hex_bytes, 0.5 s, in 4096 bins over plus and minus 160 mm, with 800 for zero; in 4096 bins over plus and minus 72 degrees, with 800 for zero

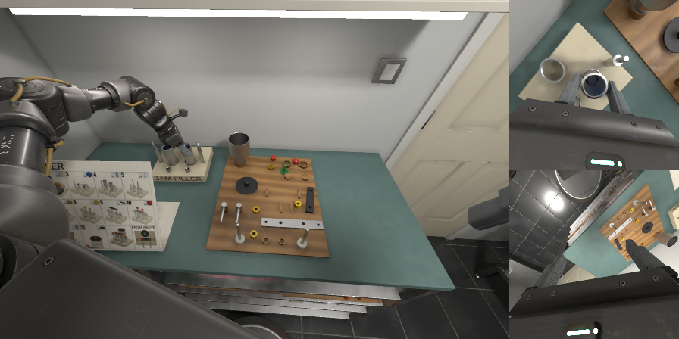R 249 157 55, -10 98 16, -83 -18 54, 110. L -283 526 618, 30 94 17, 48 0 -88, 49. Base. Head 21 46. Camera 645, 0 72 69, 100 0 0

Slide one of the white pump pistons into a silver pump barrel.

80080080080080080000096CA034DE7BE83789D8EF800800800800800
